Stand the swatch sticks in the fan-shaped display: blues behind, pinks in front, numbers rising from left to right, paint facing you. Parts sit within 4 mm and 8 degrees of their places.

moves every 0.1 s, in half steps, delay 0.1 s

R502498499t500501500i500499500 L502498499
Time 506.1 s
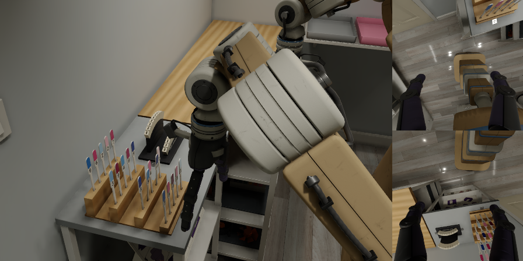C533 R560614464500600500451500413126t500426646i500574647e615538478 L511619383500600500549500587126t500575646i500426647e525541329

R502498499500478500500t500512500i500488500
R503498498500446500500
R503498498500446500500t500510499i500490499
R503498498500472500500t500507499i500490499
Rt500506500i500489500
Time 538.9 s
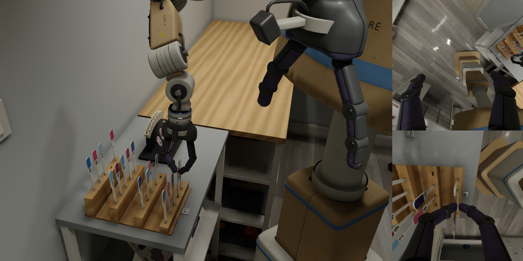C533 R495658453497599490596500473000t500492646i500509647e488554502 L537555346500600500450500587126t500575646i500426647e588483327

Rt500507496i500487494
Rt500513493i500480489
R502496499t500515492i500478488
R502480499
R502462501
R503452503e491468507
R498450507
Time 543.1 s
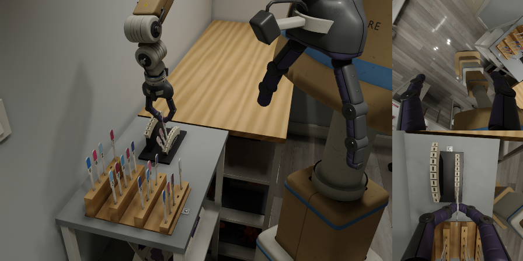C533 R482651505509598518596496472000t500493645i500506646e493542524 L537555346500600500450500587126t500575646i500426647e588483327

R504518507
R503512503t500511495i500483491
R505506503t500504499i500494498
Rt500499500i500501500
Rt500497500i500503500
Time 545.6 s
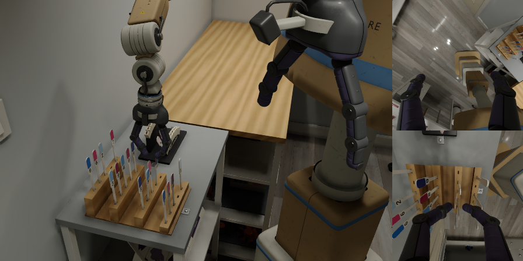C533 R478648455498600494596500473019t500481646i500517646e486546503 L537555346500600500450500587126t500575646i500426647e588483327

R501528498
R502516499
hold
hold
hold
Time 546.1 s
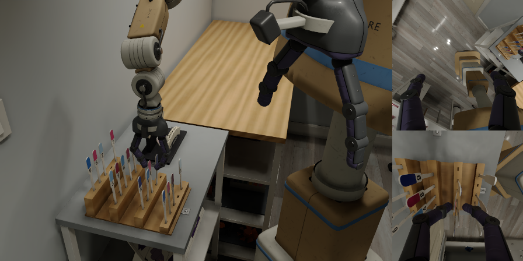C533 R477655454498600494596500473019t500481646i500517646e486550499 L537555346500600500450500587126t500575646i500426647e588483327

Rt500506500i500496501
hold
Rt500506500i500495500
Rt500506500i500494500
Rt500506500i500494500
Rt500506500i500494500
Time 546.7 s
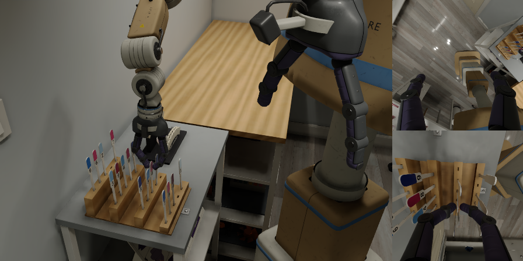C533 R477655454498600494596500473002t500491646i500510647e486550499 L537555346500600500450500587126t500575646i500426647e588483327

Rt500502499
Rt500506497i500490495
Rt500512493i500482490
Rt500516491i500477486
R504488501i500478488
R504470501i500478488
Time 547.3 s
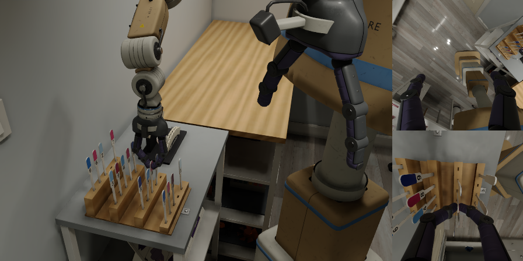C533 R477655454498600494596500473000t500494645i500507646e486550499 L537555346500600500450500587126t500575646i500426647e588483327

R502454501
R501446502
R494448516
R483458538504500499500
R480470564505500496500
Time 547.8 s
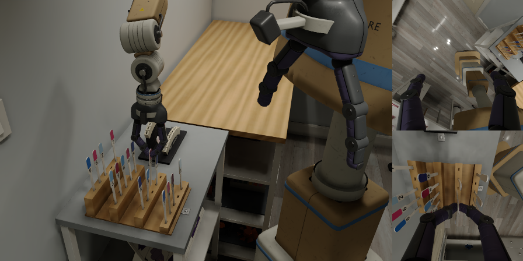C533 R477644455498600494596500473000t500494645i500507646e485544504 L537555346500600500451500587126t500575646i500426647e588483327

R486482587507500496500
R496488599509500495500
R499492604511500495500e518482551
R503492601511500495500
R507492602511500495500
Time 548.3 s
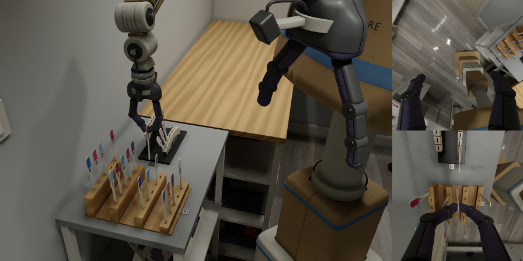C533 R473640481502600501596498473000t500494645i500507646e491538521 L537555346500600500450500587126t500575646i500426647e588483327

R513494602511500495500
R519496599512500497500
R523502591510500497500
R524510574
R523518552
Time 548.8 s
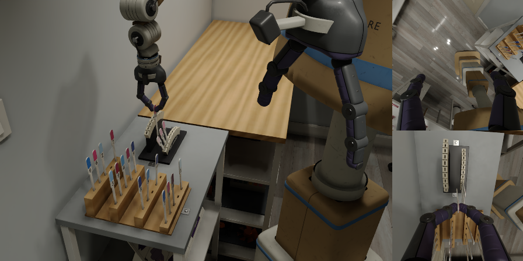C533 R476639505506599509596497473000t500494645i500507646e498537533 L537555346500600500450500587126t500575646i500426647e588483327

R518522526502502499500
R511518509
R504508501
R504500499
hold
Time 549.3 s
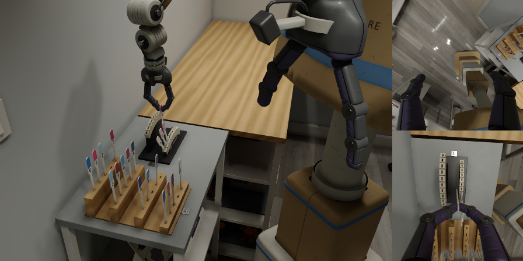C533 R479645512507599510596497472000t500494645i500507646e500538536 L537555346500600500450500587126t500575646i500426647e588483327

hold
R514496496
R523496492
R523500494
R517502495
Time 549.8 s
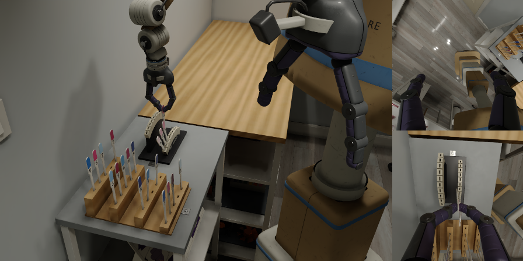C533 R482645512506599510596497472000t500494645i500507646e501538536 L537555346500600500451500587126t500575646i500426647e588483327

R510504499
R506504500499498498500
R504504501
R502504499
R502506501
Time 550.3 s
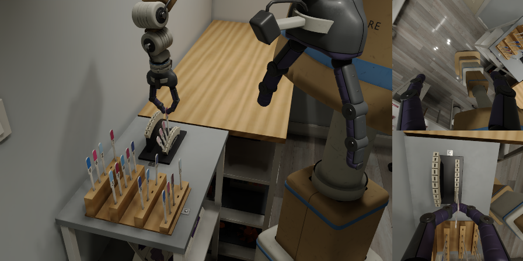C533 R484647512507599510596496473000t500494645i500507646e501539536 L537555346500600500450500587126t500575646i500426647e588483327

R502508501
R504504501
hold
hold
hold
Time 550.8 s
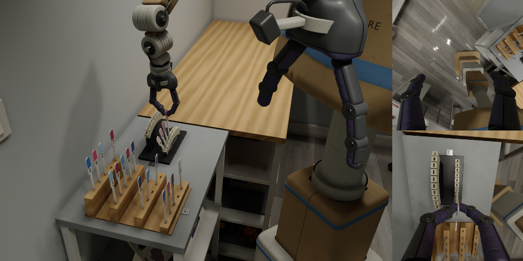C533 R484648512507599510596496473000t500494645i500507646e501540536 L537555346500600500450500587126t500575646i500426647e588483327

R502506501
R503516503
R503518503
R504514501t500511495i500483492
R504506501t500504498i500494497
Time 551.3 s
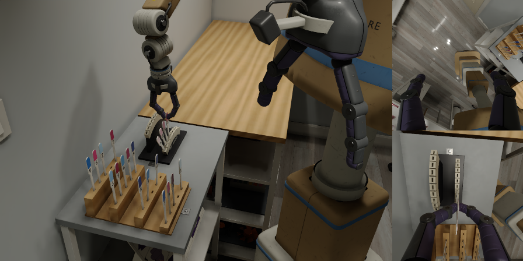C533 R484652513507599510596496473000t500494645i500507646e500542535 L537555346500600500450500587126t500575646i500426647e588483327

Rt500499500i500501500
Rt500497500i500503500
Rt500495500i500504500
Rt500493500i500506500
Ri500504500
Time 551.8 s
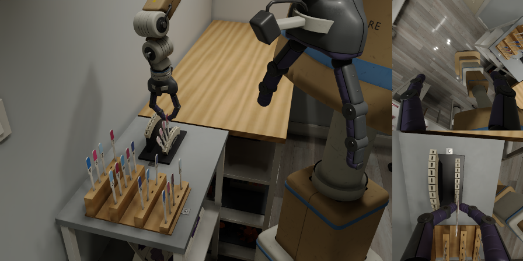C533 R484653513507599510596496473007t500488645i500512646e500542535 L537555346500600500450500587126t500575646i500426647e588483327

hold
R501494498t500496500i500504500
R501476496
R501460489
R503458472
